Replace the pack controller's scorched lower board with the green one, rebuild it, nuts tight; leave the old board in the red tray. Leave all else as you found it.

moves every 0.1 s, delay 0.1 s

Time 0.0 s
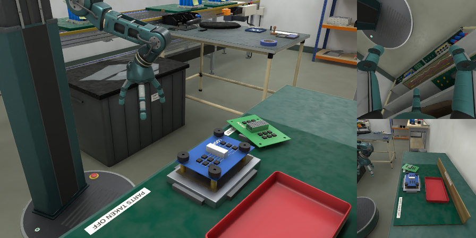C527 R473605491500600500593500462148t500416653i573542653m427542653e431521502

hold
R500499500500495500500t500506500i495497500m505497500
R501499500500488500500t500512500i490494500m510494500
R502498501500484500500t500511500i490494500m510494500
R503498501500482500500t500509500i491495500m509495500
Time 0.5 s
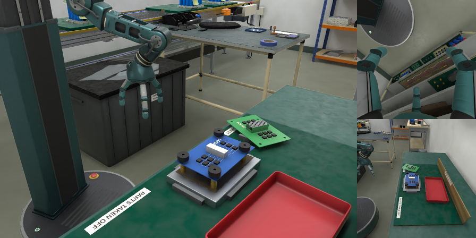C527 R473605491500600500596500473134t500425653i565538653m435538653e432521502

R503497500500482500500t500506500i491495500m509495500
R503497500500482500500t500505500i491495500m509495500
R503496500500482500500t500505500i491495500m509495500
R504495501500482500500t500507500i491495500m509495500
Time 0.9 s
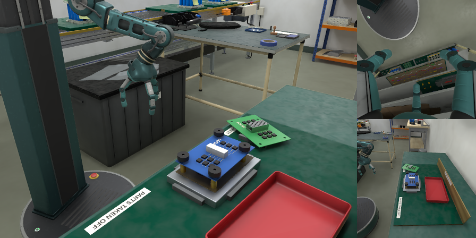C527 R474604491500600500600500501112t500433653i555532653m445532653e432520503

R504495501500482500500t500508500i491495500m509495500
R504495501500482500500t500508500i490494500m510494500
R505495501500483500500t500508500i490494500m510494500
R506494501499483500500t500508500i490494500m510494500
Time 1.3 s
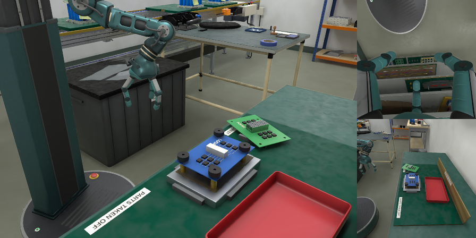C527 R476601492500600501596500528090t500442653i544525653m456525653e432521505

R507493500499482500500t500508500i490494500m510494500
R507493501500482500500t500508500i489494500m511494500
R507492501500483500500t500511500i489494500m511494500
R507492501500482500500t500512500i490494500m510494500
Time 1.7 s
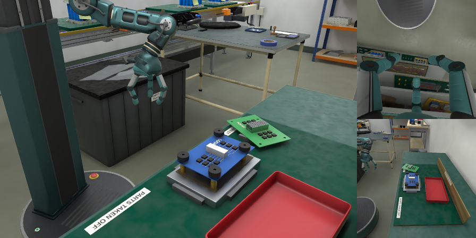C527 R479599492500600500586500550068t500451653i534519653m466519653e432521506

R507492501500482500500t500513500i495497500m505497500
R507492501500482499500t500513499i496498499m504498499
R507492501500482499500t500502499i497498499m503498499
R508491501500483500500t500509497i485492494m515492494
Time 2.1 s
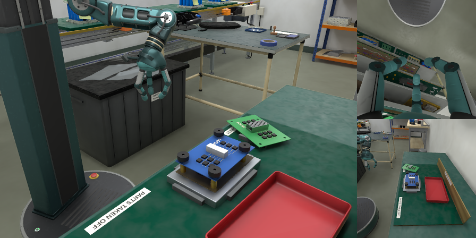C527 R482595492500600500567500574042t500468653i524514653m476514653e430521507

R508491501500483500500t500503500i499500500m501500500
R508492501500482500500
R507493501500482500500t500501502
R508492501500482500500t500508497i490494495m510494495
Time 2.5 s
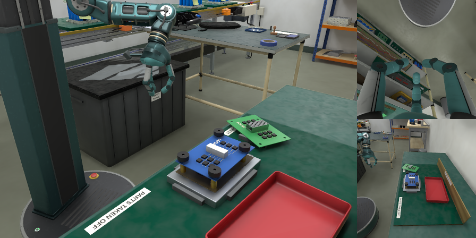C527 R485591493500600500547500588033t500472652i520512651m480512651e429521507

R508491501500483500500t500502500i501501500m499501500
R509490501500483499500
R516483503500488499500i507504503m493504503
R526471504500495500500
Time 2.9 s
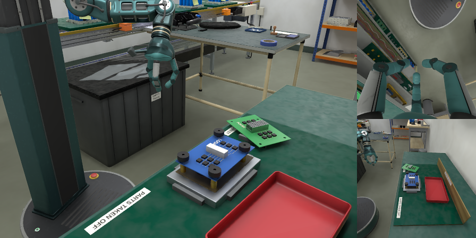C527 R490587493500600500520500598033t500474652i521512651m479512651e428522508

R533464505
R535463505
R531467504
R525472503
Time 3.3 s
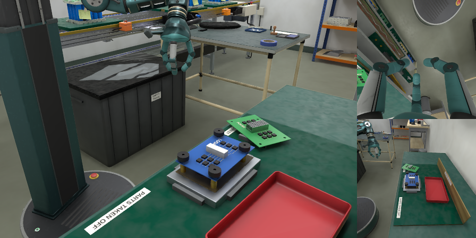C527 R504571495500600500518500598036t500474652i523513652m477513652e440519509

R518479503
R513486502
R507492501
R503497500
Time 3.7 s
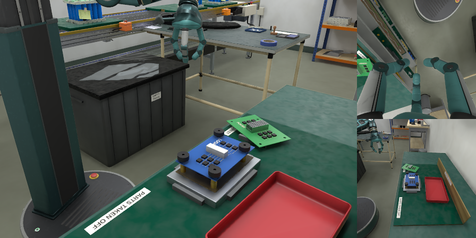C527 R512563496500600500518500598036t500474652i523513652m477513652e449515510

hold
hold
hold
B502500497
B506500488
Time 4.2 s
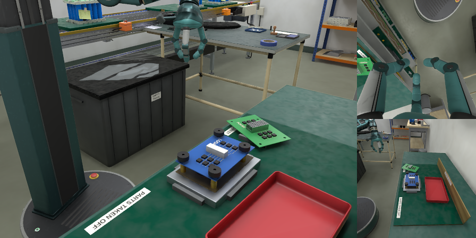C527 R512562496500600500518500598036t500474652i523513652m477513652e450514510

B512500475
B517499463
R502501497 B523499453
B528499444
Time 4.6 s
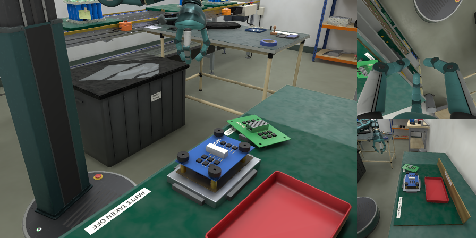C527 R514562487500600500524500597036t500474652i523513652m477513652e454514504

B531498437
B533498430
B536498427
R499500499 B537497425
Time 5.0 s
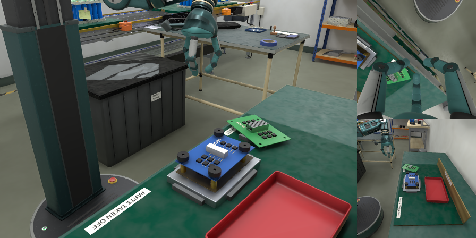C527 R519563462500600500540500592036t500474652i523513652m477513652e462514486

B537497424
B536497427
B534498432
B531498437
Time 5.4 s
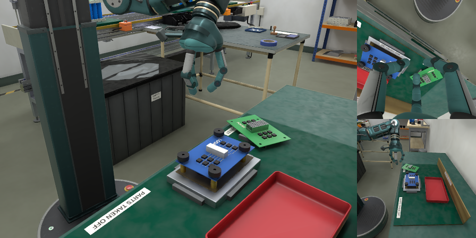C527 R517563426500600500560500580036t500474652i523513652m477513652e468514464

B528498444
R499499502 B524498452
B518499463
B512499475
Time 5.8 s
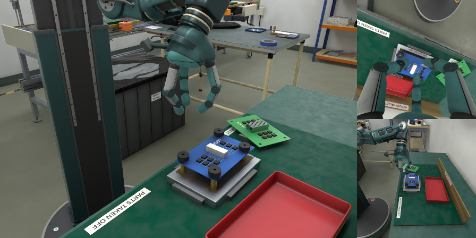C527 R510563398500600501574499567036t500474652i523513652m477513652e469514445

R500499502 B507499486
R501499503499500500500
hold
R500499501
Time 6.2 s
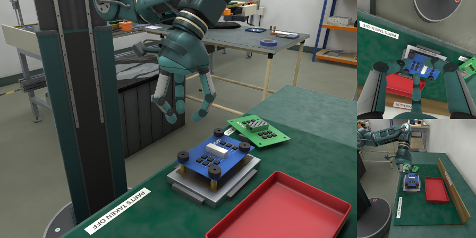C527 R507563389500600500578500562036t500474652i523513652m477513652e469514440

hold
hold
R502502501500503500500 B500500500
R503503503500505500500
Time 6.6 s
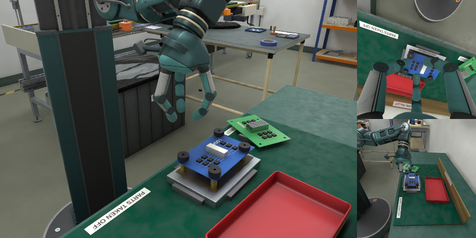C527 R507562390500600500578500562036t500474652i523513652m477513652e469514441

R504503504500506500500
R505503504500506500500
R504504504500506500500
R504504503500505500500
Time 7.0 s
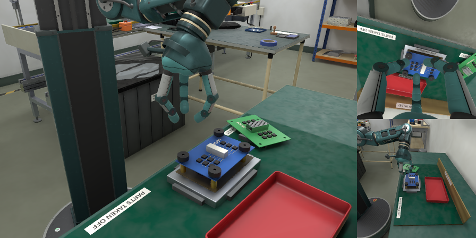C527 R508564391500600500583500556036t500474652i523513652m477513652e471514440

R502502501500503500500
hold
R500500500
hold
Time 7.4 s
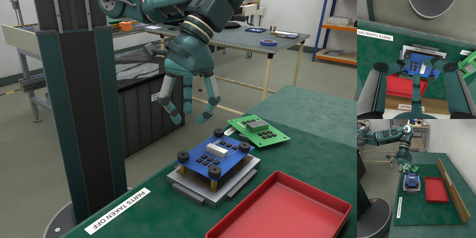C527 R509565392500600500586500551036t500474652i523513652m477513652e472513440

hold
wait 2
R504503505500498500500
R510506510500496500500
R517510516500496500500
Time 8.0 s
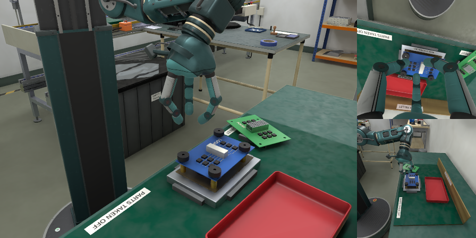C527 R511566393500600500585500553036t500474652i523513652m477513652e472513440

R523513521500495500500
R526515524500495500500
R525514524500495499500
R521512520500496499500
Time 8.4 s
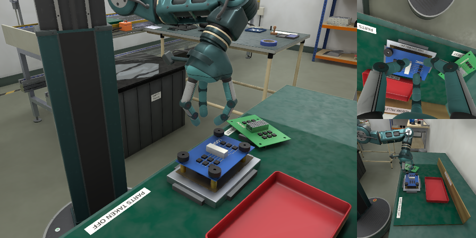C527 R521572402500600499581500559036t500474652i523513652m477513652e476512443

R517510516500496500500
R513507511501495500500
R508505507501495500500
R504502503
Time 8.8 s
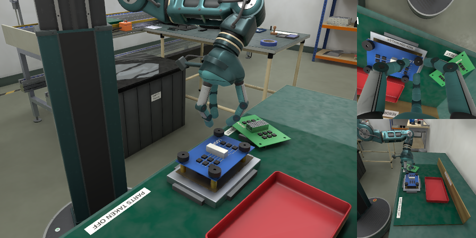C527 R527576409500600500577500564037t500474652i523513652m477513652e481510446

hold
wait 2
R500500501
hold
R500500500
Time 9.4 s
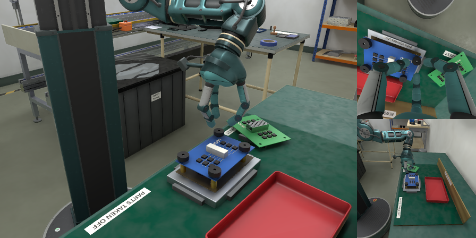C527 R528576409500600500576500565037t500474652i523513652m477513652e481510446

hold
hold
R500508500
R500516500
R501517500
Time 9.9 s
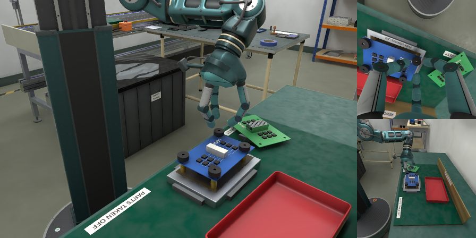C527 R528577409500600500576500565037t500474652i523513652m477513652e482510446

R501514500t500502500i498499500m502499500
R500509500t500505500i496498500m504498500
R500504500
Rt500505500i496497500m504497500
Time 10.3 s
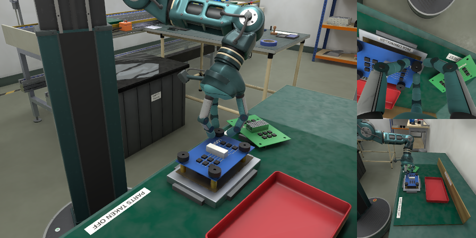C527 R529584409500600500576500565033t500476652i522513652m478513652e483509445

Rt500505500i496497500m504497500
Ri496497500m504497500
Rt500502499i497498499m503498499
Rt500509496i489493494m511494494
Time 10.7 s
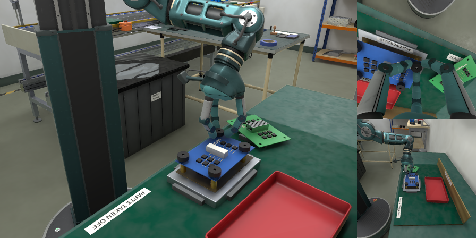C527 R529584409500600500576500565023t500481653i518510653m483510653e483508445

Rt500515492i481489488m518490488
Rt500517491i479488487m520489487
hold
hold
R501499500500477499500
